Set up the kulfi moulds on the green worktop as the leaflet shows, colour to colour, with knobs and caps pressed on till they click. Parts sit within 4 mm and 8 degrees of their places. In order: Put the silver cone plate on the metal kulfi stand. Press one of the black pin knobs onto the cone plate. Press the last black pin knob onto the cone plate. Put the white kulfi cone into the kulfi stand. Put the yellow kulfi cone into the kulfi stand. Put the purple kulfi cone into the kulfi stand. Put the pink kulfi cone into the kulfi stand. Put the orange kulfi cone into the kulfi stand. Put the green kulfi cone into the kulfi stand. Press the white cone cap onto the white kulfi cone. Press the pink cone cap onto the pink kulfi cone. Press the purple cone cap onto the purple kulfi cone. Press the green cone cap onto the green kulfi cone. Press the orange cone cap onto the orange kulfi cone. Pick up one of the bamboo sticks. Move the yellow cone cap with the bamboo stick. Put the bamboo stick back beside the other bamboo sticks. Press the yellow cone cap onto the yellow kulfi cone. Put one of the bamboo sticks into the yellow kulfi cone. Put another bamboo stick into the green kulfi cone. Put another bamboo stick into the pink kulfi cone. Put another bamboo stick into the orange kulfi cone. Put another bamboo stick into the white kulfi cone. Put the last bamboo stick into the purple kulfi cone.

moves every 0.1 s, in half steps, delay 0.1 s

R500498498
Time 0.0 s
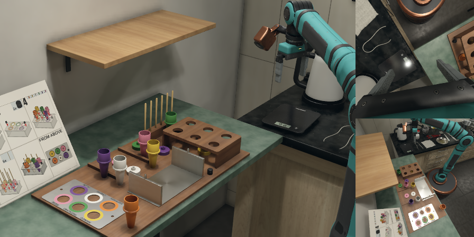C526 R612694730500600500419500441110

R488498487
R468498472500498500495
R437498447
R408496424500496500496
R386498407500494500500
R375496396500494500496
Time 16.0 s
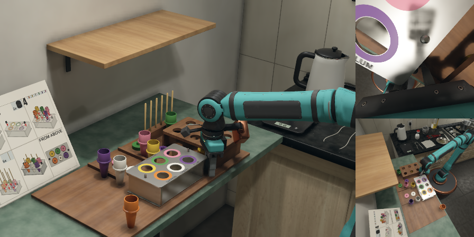C526 R542748656500600500478500597027

hold
R502498500
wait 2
R502478500
R502456498
R502436498
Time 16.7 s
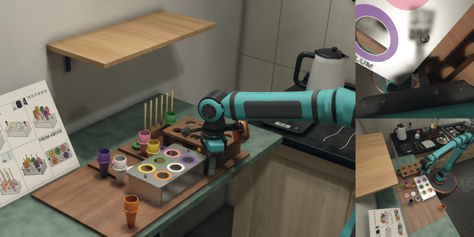C526 R542747656500600500478500597017

R502426498
R502424500
R502424500
R502432500
R500442498
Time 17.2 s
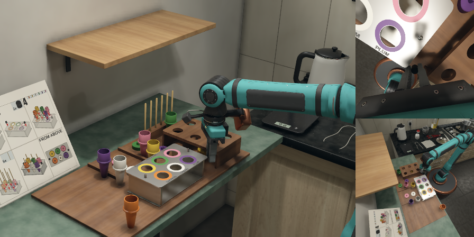C526 R542733656500600500478500597017

R496450498
R486456500
R476464503
R464472504
R447478508
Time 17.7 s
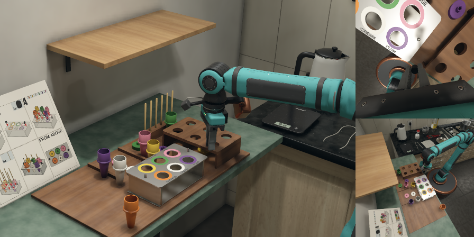C526 R539724656500600500478500597017

R433482510
R425486511
R429490509
R450494506
hold
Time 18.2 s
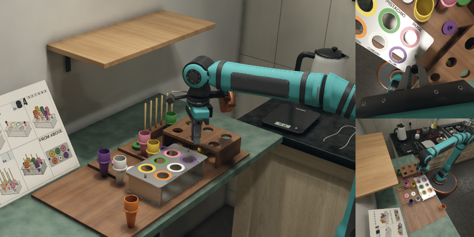C526 R527721657500600500478500597017

R492498501
hold
hold
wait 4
R502506500
R500514500
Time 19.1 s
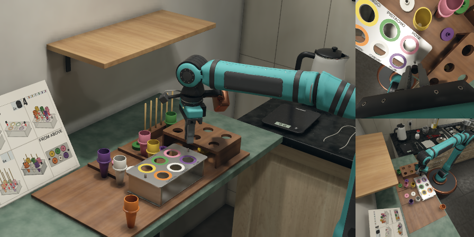C526 R524721658500600500478500597017

R500522500
R500524500
R500522500
R502520500
R502516500
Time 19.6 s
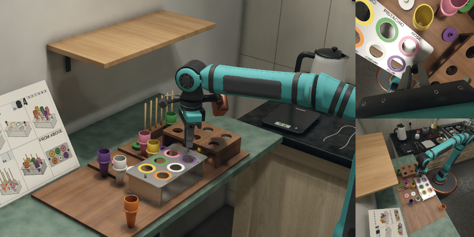C526 R523726658500600500478500597017

R502514498
R502514498
R502514498
hold
hold
